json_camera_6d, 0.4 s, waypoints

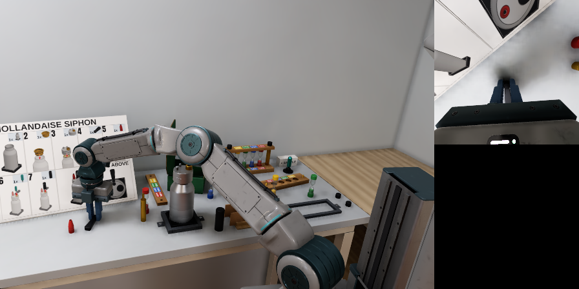R -384 225 1161, -6 90 43, 99 11 -8, 13. Base. Camera 689, 7 -92 -38
{"arm": {"position": [-0.384, 0.225, 1.161], "rotation": [0.117, -0.418, 0.901, 0.991, 0.108, -0.079], "gripper": 0.013}, "base": [0.000, 0.000, 0.000]}

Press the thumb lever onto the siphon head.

{"arm": {"position": [-0.381, 0.201, 1.152], "rotation": [0.195, -0.400, 0.895, 0.978, 0.143, -0.149], "gripper": 0.007}, "base": [0.000, 0.000, 0.000]}
